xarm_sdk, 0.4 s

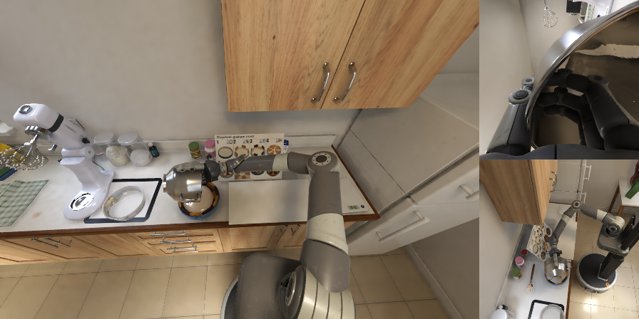R 422 516 260, -48 87 7, -3 6 -100, 1, tips 0 -46 187, 30 -19 139, 0 -22 134, -30 -17 143. Base. Head 11 47. Camera 19 172 868, 67 13 -73, 18 -98 0
arm.set_servo_cartesian([422.3, 516.3, 260.0, -85.8, 0.0, 29.0])
arm.set_gripper_position(5)
arm.move_thumb(0.0, -46.2, 187.4)
arm.move_index(30.3, -19.2, 139.0)
arm.move_middle(0.0, -22.0, 134.0)
arm.move_ring(-30.3, -16.5, 142.7)
base.move(0.0, 0.0, 0.0)
head.move(10.7, 47.1)

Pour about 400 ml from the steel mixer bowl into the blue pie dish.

arm.set_servo_cartesian([401.4, 551.9, 248.8, -101.0, 0.0, 28.9])
arm.set_gripper_position(0)
arm.move_thumb(0.0, -36.0, 187.6)
arm.move_index(30.3, -24.0, 134.8)
arm.move_middle(0.0, -27.6, 127.9)
arm.move_ring(-30.3, -22.7, 138.4)
base.move(-0.1, 0.0, 0.0)
head.move(10.6, 47.1)
